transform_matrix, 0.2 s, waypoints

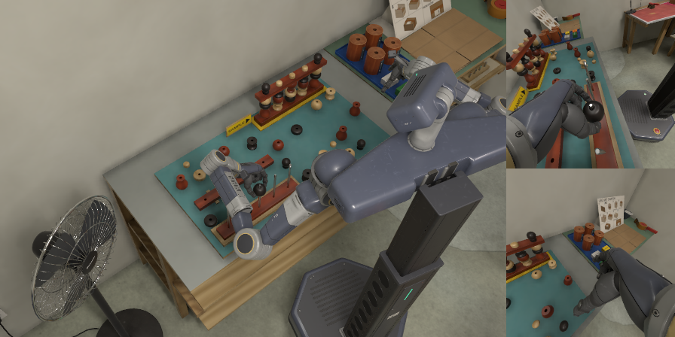R 500 -282 329, 28 29 -92, 71 -71 0, 72, tips 15 -12 123, 15 106 124, 6 43 74, -10 40 66, -22 39 60. L 341 306 167, -37 -17 -91, -42 91 0, 27, tips 14 -17 124, 15 -73 125, 6 -45 63, -10 -43 56, -22 -42 50. Base. Camera -514 718 1650, 52 -24 -82, -40 -92 1
right matrix: 0.647 0.708 0.283 0.500 0.647 -0.706 0.288 -0.282 0.403 -0.003 -0.915 0.329; gripper: 0.072; thumb: 0.015 -0.012 0.123; index: 0.015 0.106 0.124; middle: 0.006 0.043 0.074; ring: -0.010 0.040 0.066; little: -0.022 0.039 0.060
left matrix: -0.828 -0.417 -0.375 0.341 -0.380 0.909 -0.171 0.306 0.412 0.001 -0.911 0.167; gripper: 0.027; thumb: 0.014 -0.017 0.124; index: 0.015 -0.073 0.125; middle: 0.006 -0.045 0.063; ring: -0.010 -0.043 0.056; little: -0.022 -0.042 0.050
base: 0.000 0.000 0.000

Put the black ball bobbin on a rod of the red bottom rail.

right matrix: 0.647 0.708 0.282 0.500 0.647 -0.706 0.289 -0.282 0.404 -0.004 -0.915 0.328; middle: 0.006 0.043 0.075; little: -0.021 0.039 0.060
left matrix: -0.829 -0.417 -0.372 0.341 -0.381 0.909 -0.170 0.306 0.409 0.001 -0.912 0.123; gripper: 0.012; thumb: 0.015 -0.031 0.122; index: 0.017 -0.060 0.122; ring: -0.010 -0.044 0.055; little: -0.021 -0.042 0.050
